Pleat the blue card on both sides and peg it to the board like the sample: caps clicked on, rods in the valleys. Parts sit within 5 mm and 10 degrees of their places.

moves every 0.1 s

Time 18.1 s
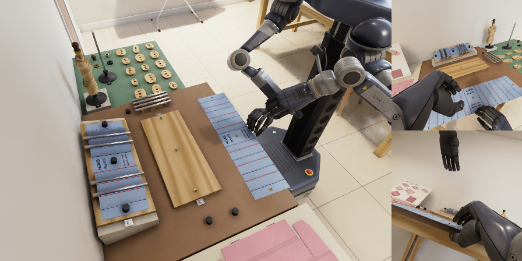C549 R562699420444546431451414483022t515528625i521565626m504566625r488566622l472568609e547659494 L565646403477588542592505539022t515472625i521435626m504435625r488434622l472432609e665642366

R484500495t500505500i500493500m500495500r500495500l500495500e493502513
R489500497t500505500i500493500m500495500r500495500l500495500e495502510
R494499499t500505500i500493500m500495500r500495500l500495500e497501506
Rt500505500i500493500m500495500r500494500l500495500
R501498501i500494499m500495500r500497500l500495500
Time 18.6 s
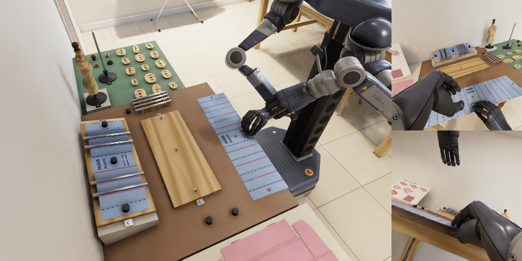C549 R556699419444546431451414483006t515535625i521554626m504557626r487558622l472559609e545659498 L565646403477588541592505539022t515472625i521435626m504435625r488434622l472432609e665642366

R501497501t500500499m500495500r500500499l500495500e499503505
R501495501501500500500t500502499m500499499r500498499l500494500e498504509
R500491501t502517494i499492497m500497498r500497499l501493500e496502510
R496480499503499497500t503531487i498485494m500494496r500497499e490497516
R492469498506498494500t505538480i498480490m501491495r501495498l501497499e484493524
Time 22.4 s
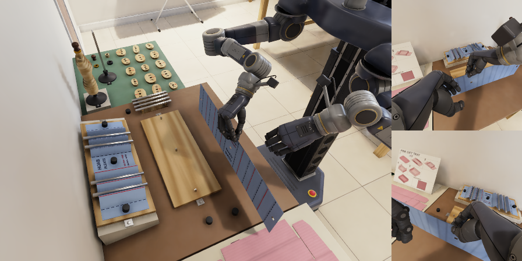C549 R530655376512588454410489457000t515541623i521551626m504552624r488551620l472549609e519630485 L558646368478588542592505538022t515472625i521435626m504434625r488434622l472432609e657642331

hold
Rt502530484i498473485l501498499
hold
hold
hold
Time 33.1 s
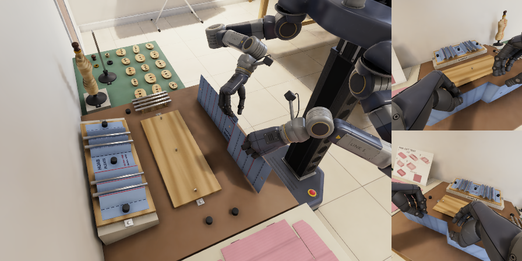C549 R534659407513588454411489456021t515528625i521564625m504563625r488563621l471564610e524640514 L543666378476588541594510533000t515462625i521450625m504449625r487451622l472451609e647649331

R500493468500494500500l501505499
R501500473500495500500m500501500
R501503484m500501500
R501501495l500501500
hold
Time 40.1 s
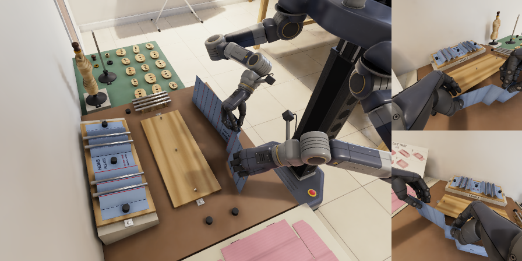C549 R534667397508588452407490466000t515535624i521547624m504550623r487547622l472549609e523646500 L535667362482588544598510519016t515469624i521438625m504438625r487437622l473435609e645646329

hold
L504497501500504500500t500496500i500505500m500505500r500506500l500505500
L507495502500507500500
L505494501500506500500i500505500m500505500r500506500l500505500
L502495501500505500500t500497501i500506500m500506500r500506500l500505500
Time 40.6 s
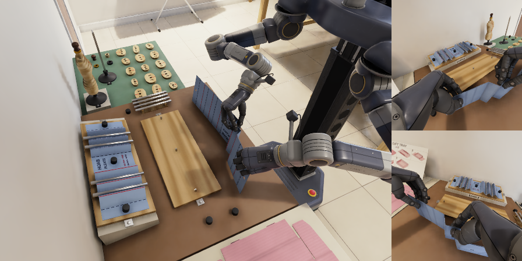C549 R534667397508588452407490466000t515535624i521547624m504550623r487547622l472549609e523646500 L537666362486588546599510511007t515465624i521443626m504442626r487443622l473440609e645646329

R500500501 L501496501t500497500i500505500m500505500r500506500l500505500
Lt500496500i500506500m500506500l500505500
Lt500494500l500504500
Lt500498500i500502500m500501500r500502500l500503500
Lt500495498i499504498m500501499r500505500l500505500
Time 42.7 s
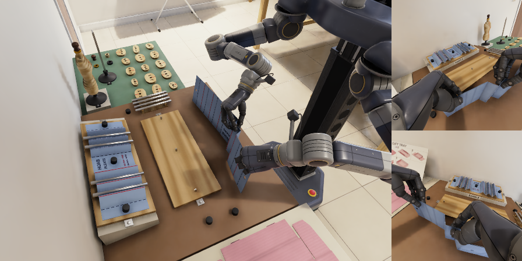C549 R534667397508588452407490466000t514534624i521547625m504550623r487548622l473549609e523646500 L537665363487588546599510509000t515462625i521449626m504450625r488452622l473451609e644646329

R500486499t500496500i500504501m500505500r500505500l499504500
R501477495t500493500i500512501m500509501r500512500l500512500
R501477483500501500500t501492500i500516501m500511501r500515500l500516500e494482474
R501482471500503500500t501495500i500515501m500509502l500512500e495482464
R501491470500503500500t501500500i500507499r500507500l500507500
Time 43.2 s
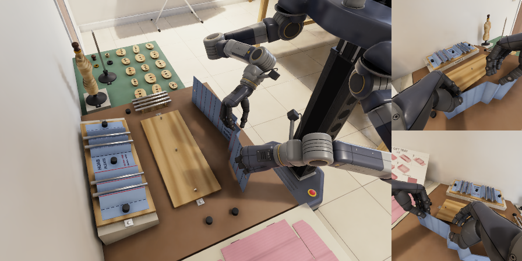C549 R533658390507588452406490468023t515525624i521564626m504563624r487563622l472565609e521639489 L537665363487588546599510509000t515462624i521449626m504450625r488452622l473451609e644646329

R501499477500502500500t500503500i500502499m500502501
R500501489 Lm500501500
Rm500501500
hold
hold
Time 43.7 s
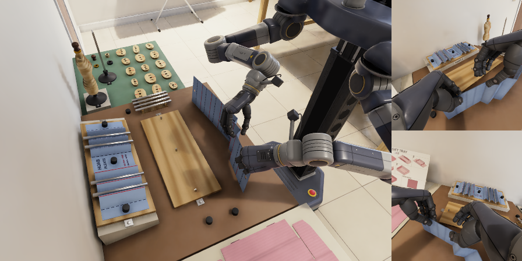C549 R533658383506588452405490469023t515528624i521566625m504565625r487566622l472568609e522638483 L537665363487588546599510509000t515462624i521449626m504450626r488452622l473451609e644646329

R501500501
hold
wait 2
R500506501t500505500i500496500m500495500r500494500l500495500 Lt501481493i499510496m501504498
R500513501 Lt503470486i498517493m501507496r500503498
R500515501t500505500i500495500m500495500r500494500l500495500 Lt505463480i497521490m501509495r501504498
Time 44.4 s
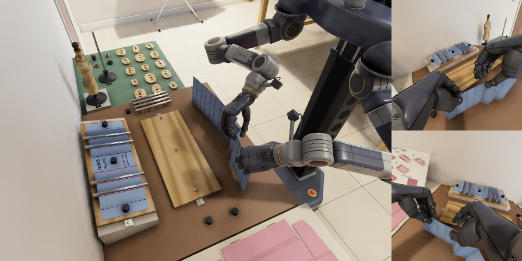C549 R533661383506588452405490469016t515531624i521563625m504562625r487562622l472564609e522640484 L537665363487588546599510509000t515460624i522448626m504450626r487452622l473451609e644646329

R501514501t500504500i500495500m500495500r500494500l500495500e501505504 Li497522489
R501510501t500504500i500495500m500495500r500494500l500495500 Lt504464480i497523489m501510495
R500505501t500504500i500495500m500495500r500494500l500495500
R500501502500499500500t500504500i500495500m500495500r500494500l500495500
Rt500504500i500495500m500495500l500495500
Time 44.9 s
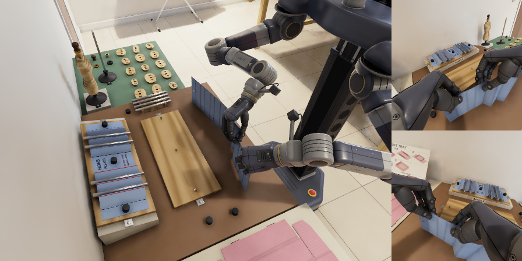C549 R533665383506588452406490469003t515537624i521555626m504555625r487553622l472557609e523642485 L537665363487588546599510509000t516460624i521449626m505450626r488453622l473451609e644646329

Rt500505500i500495500m500496500l500496500
R501500501500499500500t500502500i500497500m500499500l500497500 L500499501
R500501499500494500500t501514495i499493497m500497498r500497499l500496500 L498501499
R498502498500489500500t503527487i499486493m501494496 L496502498
R497502498500488500500t504535480i499480489m501491495 L493503498499501500500
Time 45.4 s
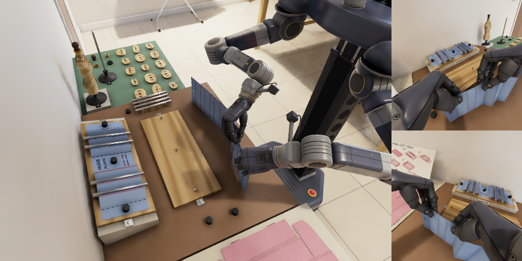C549 R533666382510588454409490460000t516541624i521554626m504551625r487549621l472551609e522643488 L536665362487588546599510509000t516460624i521449626m505450626r488452622l473451609e643646329

R498502498499489500500i499478489 L491504498499502500500
R499502497499490500500t503531483i498476489m500490495r500499500l500499500 L489504499500502500500e488498498
R499502498500493500500i500475488 L487503501500502500500
R500501499500498501500 L486501506500502500500i497521489m500510494r501506497
R501500501499503501500 L486500511500502499500
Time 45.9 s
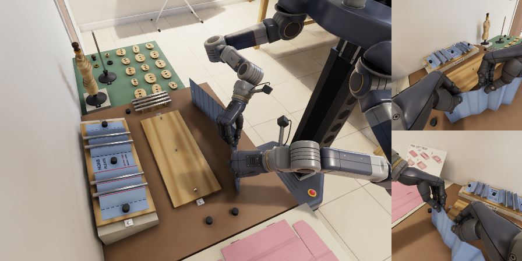C549 R531667381516588455415489448000t516543623i520555626m503549624r487547621l472549609e522643492 L530667361489588547599510505000t515460624i521450626m504450626r488451623l473451609e637645328

R503499501499507501500e500500493 L488499515500502499500
R503499500499510502500 L491498517500502498500
R502499500499511503500 L494499517500502498500
R502500501499512503500 L497499517500502498500
R501500501499511503500 L499499517501502497500
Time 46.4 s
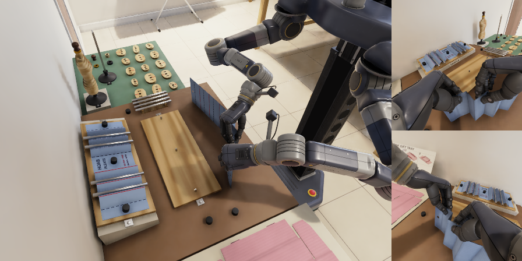C549 R532667382505588452408485464000t516543623i520554626m503550625r487547621l472549609e523644486 L525667368494588547600507501000t515459624i522449626m503450626r487451622l473451609e629643328

R500500501499510502500 L501499516501502497500e491494499
R500500501499510502500 L503499514500503498500e494495499
R500499502499509501500 L504499512e497497499
R499499502500508500500 L504499510500502500500
R499499501500506500500 L503499507500503500500
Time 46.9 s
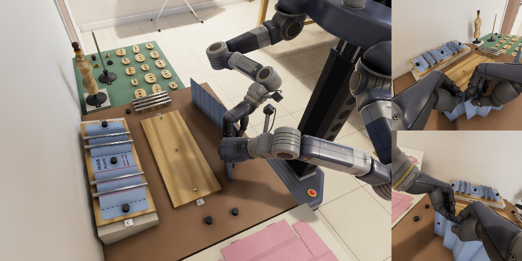C549 R532667382495587452404483479000t516543623i520553626m503551625r487547621l472549609e524645480 L526667373498588548600504497000t515459624i522449626m503450626r488452622l473451609e627642327

R498500501500504501500t502531483 L502499506500503499500t505465481m502511494
R498500502500503500500 L501499504500502500500
R498499502500504499500 L496499497500503501500
R498499502499504498500 L491499489500503502500
R498500502500503497500e500498499 L493499485500502503500
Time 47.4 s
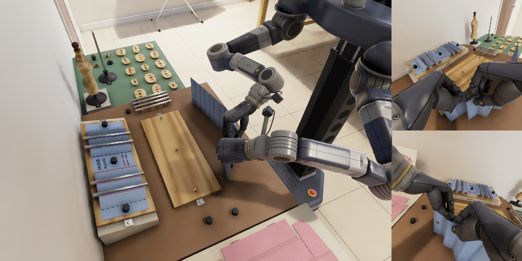C549 R531667382493587452402484485000t515543623i520553626m503551625r487547621l472549609e525645478 L524667371499588548600505492000t516459624i522448626m505450626r488453622l473451609e624643328

R498500502500502497500 L498499485499502503500
R499499502500502497500 L502499487499502503500
R500500503500503497500 L503499492500502503500
L502499497
hold
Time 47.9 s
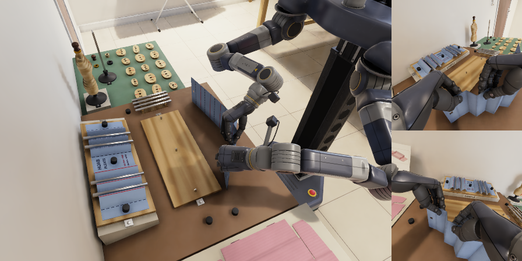C549 R530668383496588453401489489000t515543623i520553626m502552625r487547621l472549609e525645478 L524667365496588548599510489000t516459624i522448626m505450626r488453622l473451609e626645329

R500499501 L500499500499500500500
hold
hold
hold
Rt500524488i500481491m502491495 L501498501t501481492i498512495m500505497r500502499
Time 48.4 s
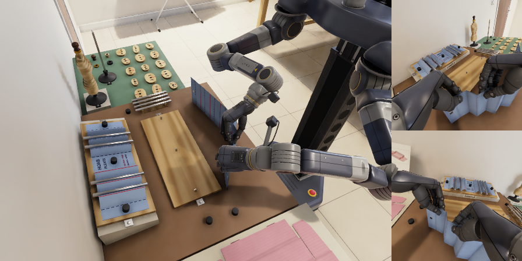C549 R530667383496588453401489489000t515543623i520553626m502552625r487547621l472549609e525645478 L523667365496588548599510489000t516459624i522448626m505450626r488453622l473451609e626645329

Rt499518492i500485493m502493497 Lt500499500i500501500m500501500r500501500
Rt499514494i501487494m502494497 L500498502t500501500i500499500m500499500r500498500l500498500
Rt499511496i501488496m501495498 L500498500t500502500i500496500m500497500r500497500l500497500
Rt498510496i499490496 L501498491500498500500t500502499i500496499m500496499r500496500l500495500
Rt498509497i498491497 L502499481500495500500t500506500i500489500m500490500r500487501l499489500e507499499
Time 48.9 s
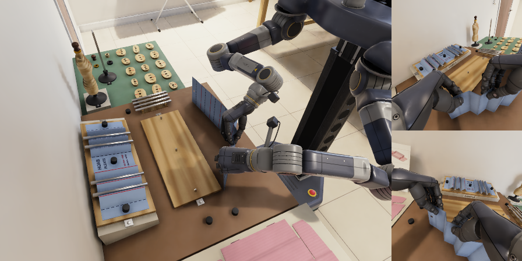C549 R530668383496588453401489489000t515540624i521552625m503552625r487547621l472549609e525645478 L523667362495588548599510491002t516464624i522446626m505446625r488449622l473447609e626645328

Rt498509497i499492497m501496498 L503500478500495500500t499509500i500490499m500490500r501490500l500488500e507497498
Rt498508497i499493497 L503500482500496500500t499505500m499493500r500492499l500492500
L501500490500497500500t499501500i499498500r500496499l500495500
Ri500494497 Ll500498500
Rm500497499
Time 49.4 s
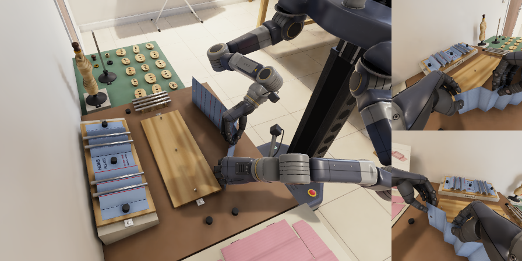C549 R530667383496588453401489489000t514540624i521552625m504552625r487547621l472549609e525645478 L524667355492588547599510497016t515469625i521437626m504438625r488438621l472435609e629644328

Rt499508498i500494498
Rt499507498
hold
hold
L500498501500505500500t500494500i500506500m500505500r500505500l500505500
L500497501500509500500
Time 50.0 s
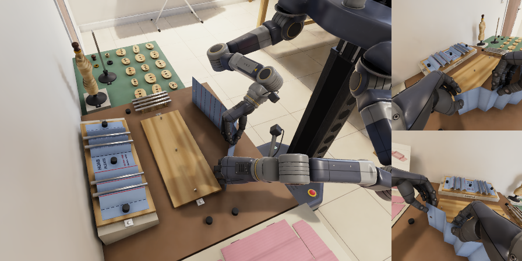C549 R530667383496588453401489489000t515540624i521552625m504552626r487547621l472549609e525645478 L524667355494588548599510493014t515468625i521439626m504439625r488438621l472436609e628644328

L500497501500507500500t500494500i500507500m500505500r500505500l500505500
L500497501499505500500t500495500i500507500m500505500r500505500l500505500
Lt500495500i500506500m500505500r500505500l500505500
L501498501t500495500m500505500r500505500l500505500
Lt500497498i500505498m500500499r500507500l500507500
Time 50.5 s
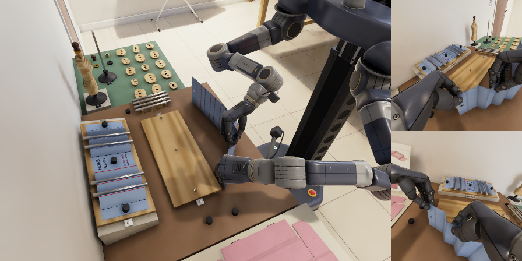C549 R530667383496588453401489489000t515540624i521552625m504552626r487547621l472549609e525645478 L524666355498588547598510485000t515461625i521447627m504447626r488447622l472445609e625644328

Lt501493497i499507498m500500499
Rt500507498 Lt501491496i499507497
Lm500501500r500502500l501502500
Li500507497
hold
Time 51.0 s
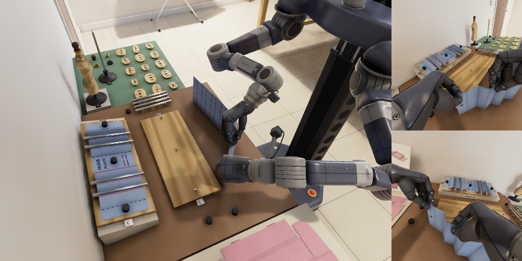C549 R530667383496588452401489489000t515539625i521552625m504552626r487547621l472549609e525645478 L524666355498588547598510485000t515460624i522447626m504447625r488453622l473451609e625644328

Rt500506498i499496498 Lm500501499
Rt500502499i500499499m500499499
R501499501t500499500i500501500m500501500r500501500l500501500
R501498501t500498500i500502500m500502500r500503500l500503500
R500496501t500497500i500503500m500504500r500504500l500504500
R500486500t500496500i500505500m500505500r500505500l500505500
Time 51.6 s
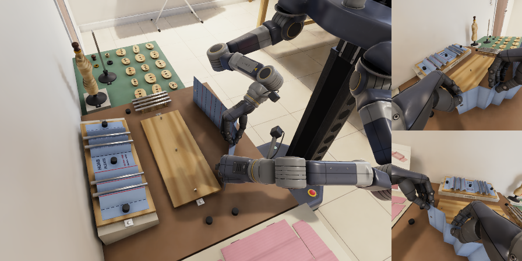C549 R530666383496588453401489489004t515536625i521554625m504555626r487550621l473552609e525645477 L524666355498588547598510485000t515460624i522447626m504447624r488453622l473451609e625644328

R499476495t500490500i500512500m500512500r500516501l499514500e498487491
R495477482500502500500i500510500l500512500e500483481
R490485471500504500500t500495500m500506500r500511500e505484472
R490494471500505500500l500505500e507490474
R492500477499504500500e507496481
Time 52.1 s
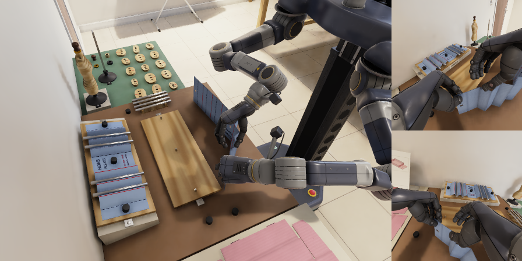C549 R526658370493588453401490495023t515528625i521565625m504565626r487566621l472566609e526637466 L524666355498588547598510485000t515460624i522448626m504446625r488453622l473451609e625643328

R496501488
Rl500501500
hold
hold
Lt501493498i499507498m500503499
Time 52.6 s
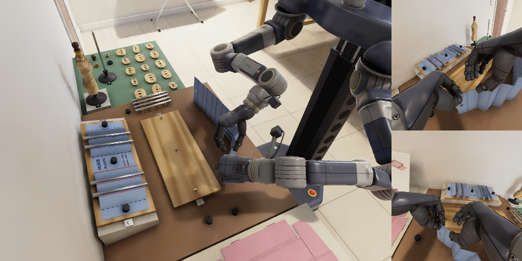C549 R525658368493588452401490496023t515528625i521565625m504565626r487566621l472568609e527637464 L524666355498588547598510485000t515460624i522448626m504446625r488453622l473451609e625643328

hold
hold
hold
R503506501500503500500t500505500i500497501m500495500r501496500l500495500 Lt501488496i499508497
R505513500500506500500t500506500i500496501m500494500r501495500 Lt503477490i498514494m501506497
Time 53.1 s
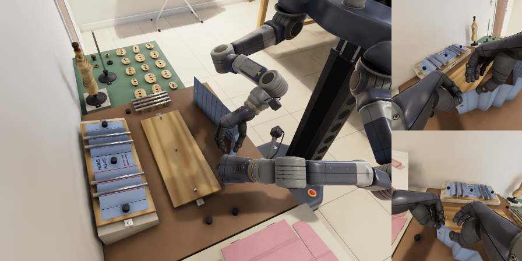C549 R526661368492588453401490499018t515530625i521564626m504563626r487564622l472565609e528637463 L524666355498588547598510485000t515460624i521448626m504447625r488453622l473451609e625643328

R504515500500505500500t500506500i500495500m500494500r500495500l500494500 Lt505466482i498520490m501509495
R502514501500504500500t500506500i500492500m500494500r500495500l500494500 Lt505466481i498521489m501510494
R501510501t500505500i500493500m500494500r500495500l500495500 Li499522489
R501505502t500505500i500493500m500494500r500495500l500494500
R500502502t500506499i500493499m500494499r500495500l500494500 Lt505468482m499511494
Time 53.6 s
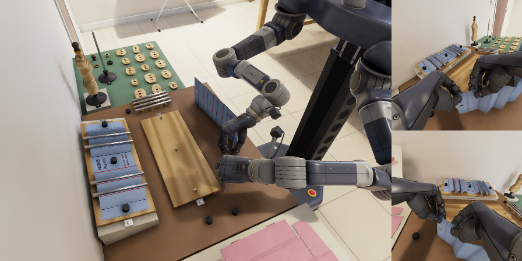C549 R526666368489588453401490504001t515538625i521554626m504553626r488556622l472556609e530641462 L524666355498588547598510485000t515458623i522448626m505446625r488453622l473451609e625643328

Rt500506499i500495499r500495500
Rt501514495i499491496m500497498r500491500l500494500
R501500501500499500500t503527488i498485493m501495497r500493500
R500500501500495500500t505536480i498479490m501492495e496498506 L500500501500501500500
R499500501500490500500t504533481i499479489m501491495e493499513 L500500500500503500500
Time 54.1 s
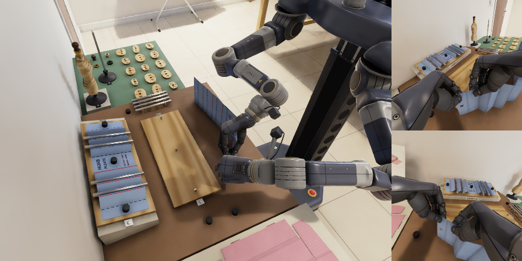C549 R526667368492588453401490498000t516542624i520554626m504551625r488547622l472549610e529641463 L524666355498588548598510484000t515458623i522448626m502447624r488453622l473451609e625644328

R498500501500487500500t504533482i499477489m500490495 L499500500500505500500
R498500501500487500500 L498501501500508500500
R498501501499487500500 L497501502500510500500
R497500501499488500500 L497501502500511500500
R498500501500490500500 L497500503500513500500t505468483m503511494
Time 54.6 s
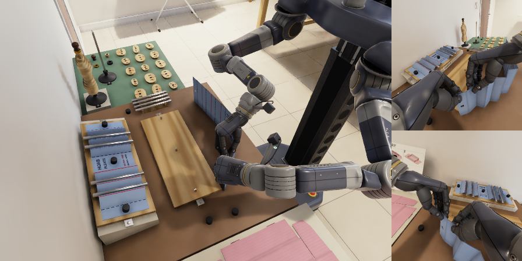C549 R525667368503588452404490475000t517542624i522554626m502550624r488547622l472549609e526642472 L523667355507588548594510467000t515458623i522448626m503447624r488453622l473451609e619643329

R498499501500492500500e496498509 L496500503500513500500
R498499502500494500500 L496500504499513500500
R498499502499495500500 L497499504499514501500e477490504
R499499502499495500500 L497499504500514500500e476490506
R498500502500496500500t502532482i497476488 L496500505500514500500e474491508
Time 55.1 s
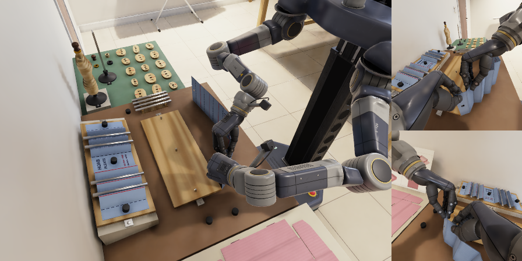C549 R524667368508588452407489465000t517542624i522554626m502550624r488547622l472549609e524642476 L521667356519588544582510444000t516458623i522448626m507447624r488453622l473451609e607639331

R498500502500497500500 L496500505500515500500e471490510
R498499502 L496499505499516500500e469487512
R499499502500501500500 L495499505499517500500e467485516
R499499502500502500500 L495499506500517500500
R499500502500503500500 L496499506500515500500
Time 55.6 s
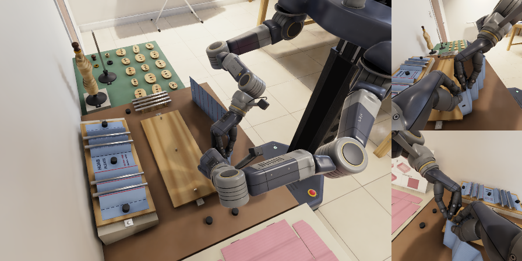C549 R523667368508588453407489465000t516542624i522554626m502550625r488547622l472549609e524642477 L519667358532588536561510421000t516458623i522448626m507447624r488453622l473451609e590632338

R499500502500503500500 L496499505499513500500
R499500502500504500500 L497499504
R499500502500505500500 L498499503
R500500502500508500500 L499499501500495501500
R500501502500511500500t501532483m502490495 L499499500500490501500
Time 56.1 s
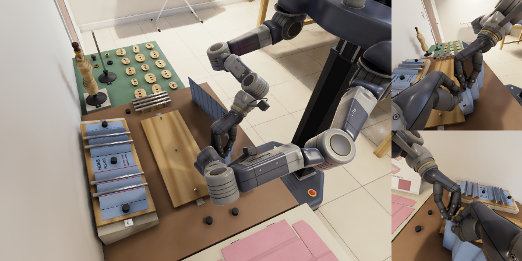C549 R522667369502588452403490477000t516542624i522553626m502550625r488547622l472549609e525642475 L517667359533588535558510419000t516458624i522448626m507448625r488453622l473451609e584630343

R500501501500513500500 L499499499500487500500
R499501502500513500500e504497486 L499499499500486500500
R499501502500513500500i497476488m503489494 L499499499500486501500m498512493
R499501502500513500500 L499498500500487501500
R500502501500513500500 L498498500500490500500
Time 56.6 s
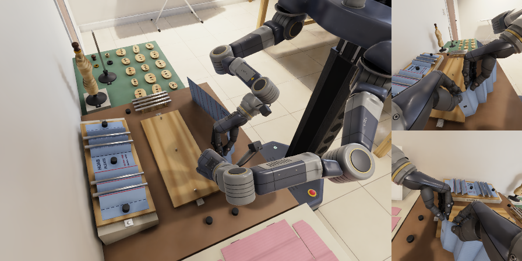C549 R521667370491588453401490501000t516542624i521553626m501550625r488547622l472549609e527641467 L516667358524588542576510436000t516458623i522448626m505447625r488453622l473451609e595636336

R500502501500512500500 L497498500500493500500e507499496
R500502501500507500500 L498498501499496501500
Rt501531483m504488493
hold
hold
Lt505469483m500513492
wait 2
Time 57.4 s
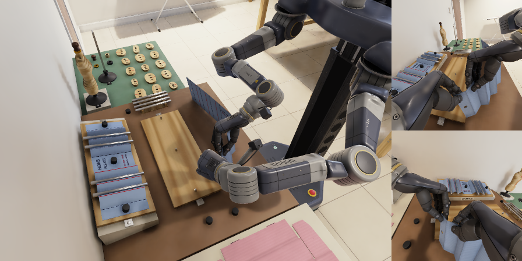C549 R520667370486588454401490509000t516542624i521553626m502550625r488547622l472549609e529641463 L515667358521588543579510440000t516458623i522448626m505447625r488453622l473451609e598636334

R505502501500496500500 L507498500500497500500
R509503501500492500500t500531483 L515498499500494500500
R513502500500490500500e496501509 L519498498500492501500
R515501500500488500500e496501510 L520498499500492501500
R515501501500487500500e496502512 L520498500500492500500
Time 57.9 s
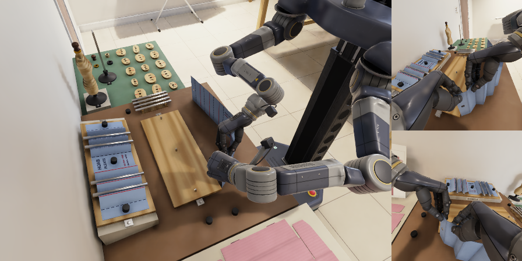C549 R526667369493588453401489495000t515542624i521552626m501551625r488547622l472549609e528642467 L522667357516588545586511450000t516458623i522448626m505447624r488453622l473451609e610640330

R514501502500487500500e496502512 L519498500500493500500
R512501502500489500500 L517498500500493500500
R509501501500492499500t500532483m504487492 L515498499500494500500
R505501501500495499500 L509498499500496500500
hold
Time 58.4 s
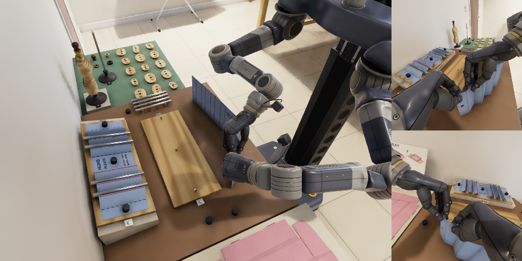C549 R531667369502588452403489477000t515542624i521552626m502551625r488547622l472549609e526642471 L530667357510588547591511460000t516458623i522448626m505448624r488453622l473451609e622644329

R500501502500500500500 L501499501
hold
hold
hold
R500500501t499517493i499488495m502493496 Lt504476489i497519492m500510494
R500499501t501500500i500499500m500499500 Lt503482493i498515494m499509495
